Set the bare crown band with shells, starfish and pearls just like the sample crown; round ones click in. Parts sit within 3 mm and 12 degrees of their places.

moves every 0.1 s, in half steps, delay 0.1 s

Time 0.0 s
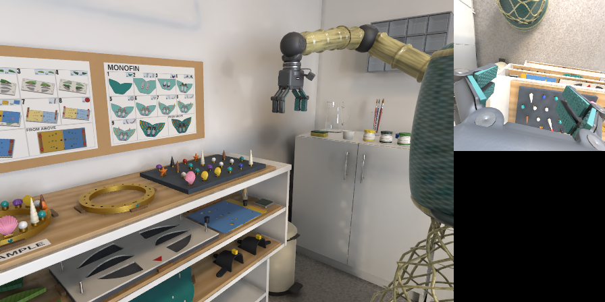C513 R556526515500600499422500437112e652451587

hold
B500500502
B500500507
B500500514
B500500521
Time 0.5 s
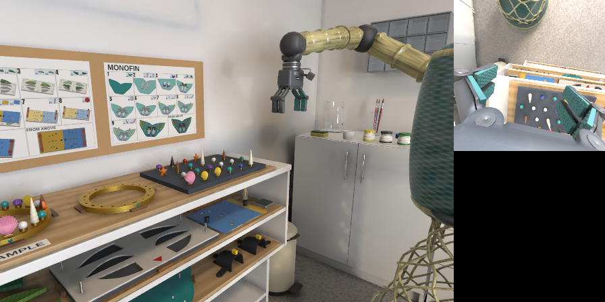C513 R555526514500600499423499436111e651451587

R498500498 B500500528
B500500534
B500500540
R500500498 B500500547
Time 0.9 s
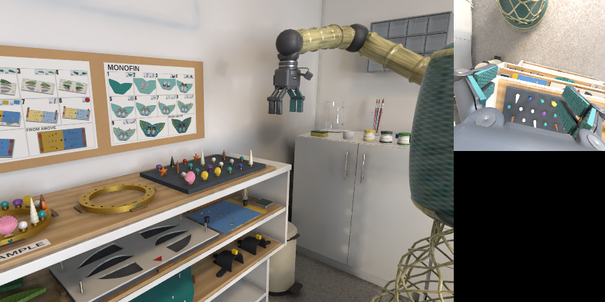C513 R549526499500600499430500428111e635451582

B500500553
B500500558
B500500563
R500500498 B500500567
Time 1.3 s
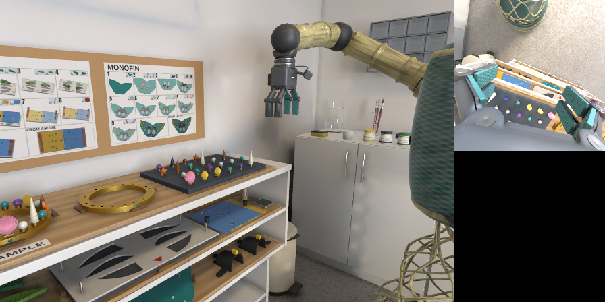C513 R542526474500600499444500417111e612451571

B500500571
B500500575
B500500577
B500500580
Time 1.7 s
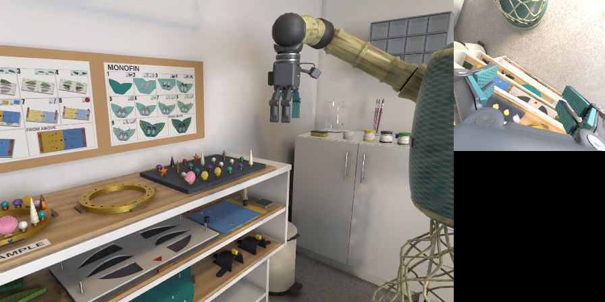C513 R539526440500600499464500407111e586451551

B500500581
R500500498 B500500583
B500500583
B500500583
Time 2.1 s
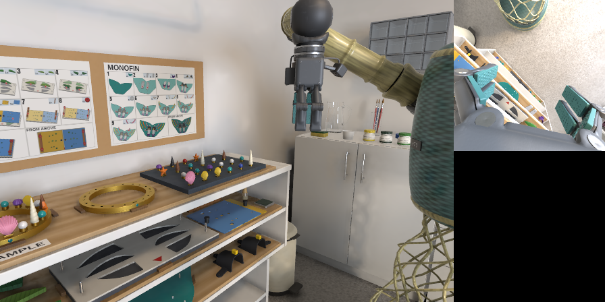C513 R545526403500600500489500401111e563451522

B500500582
B500500581
B500500578
B500500577
